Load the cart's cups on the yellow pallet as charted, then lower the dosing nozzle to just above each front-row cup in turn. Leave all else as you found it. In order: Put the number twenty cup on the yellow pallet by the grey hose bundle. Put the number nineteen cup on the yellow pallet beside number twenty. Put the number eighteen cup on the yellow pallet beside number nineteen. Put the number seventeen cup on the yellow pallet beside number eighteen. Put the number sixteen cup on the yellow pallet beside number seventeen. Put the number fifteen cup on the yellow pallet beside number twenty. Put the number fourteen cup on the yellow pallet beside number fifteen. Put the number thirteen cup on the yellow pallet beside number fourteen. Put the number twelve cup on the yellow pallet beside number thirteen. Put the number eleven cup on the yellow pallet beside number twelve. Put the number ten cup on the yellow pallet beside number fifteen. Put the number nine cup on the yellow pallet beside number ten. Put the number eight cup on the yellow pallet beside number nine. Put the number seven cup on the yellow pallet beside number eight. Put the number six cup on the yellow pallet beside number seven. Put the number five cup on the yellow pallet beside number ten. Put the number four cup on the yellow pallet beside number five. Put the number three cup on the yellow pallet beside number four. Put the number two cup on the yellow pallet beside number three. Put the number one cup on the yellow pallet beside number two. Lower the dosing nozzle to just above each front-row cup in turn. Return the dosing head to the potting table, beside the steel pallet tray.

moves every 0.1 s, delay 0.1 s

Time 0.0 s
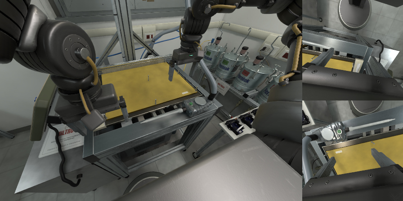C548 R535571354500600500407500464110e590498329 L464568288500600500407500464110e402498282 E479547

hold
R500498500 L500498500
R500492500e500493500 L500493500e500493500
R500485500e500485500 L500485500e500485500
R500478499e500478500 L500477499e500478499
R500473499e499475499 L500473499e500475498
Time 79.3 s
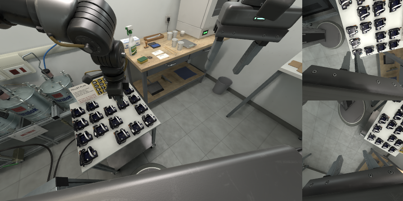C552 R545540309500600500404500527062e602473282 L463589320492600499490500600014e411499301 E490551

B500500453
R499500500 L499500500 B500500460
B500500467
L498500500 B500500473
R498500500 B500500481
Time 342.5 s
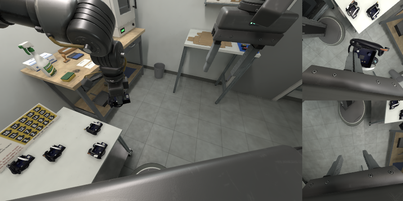C552 R545542309500600500404500527062e604474283 L463589319492600497471500596002e413498303 E491551

hold
hold
hold
hold
L499500499
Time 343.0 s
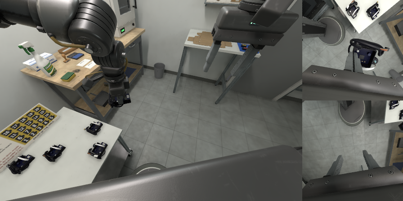C552 R545542309500600500404500527062e604474283 L463589319492600497471500596002e414498303 E491551

hold
L499500500
hold
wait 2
B500500501
B500500505
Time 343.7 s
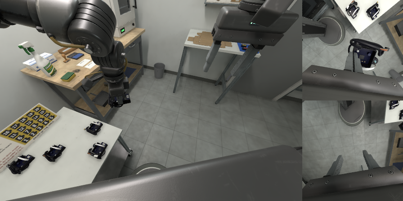C552 R545542309500600500404500527062e605474282 L463589319492600497471500596002e413498303 E491551

B500500511
B500500518
B500500524
B500500530
L499499499 B500500536
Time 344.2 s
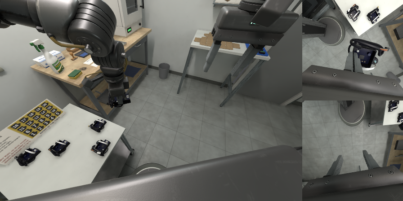C552 R545542309500600500404500527062e605474281 L463589319492600497471500596002e414498304 E490551

R499500500 L499499499 B500500541
B500500545
L499500500 B500500551
B500500555
B500500560
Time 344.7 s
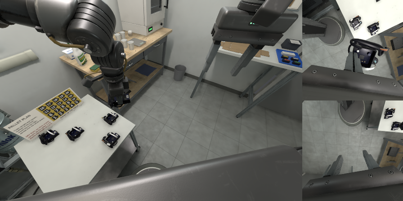C552 R545542309500600500404500527062e606474280 L463589319492600497471500596002e415498304 E490551

B500500564
R499499500 B500500568
B500500571
B500500575
R499500499 L499500499 B500500576
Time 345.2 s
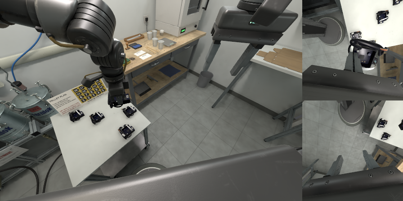C552 R545542309500600500404500527062e606474279 L463589319492600497471500596002e416498305 E490551

B500500578
B500500581
B500500583
B500500584
B500500584
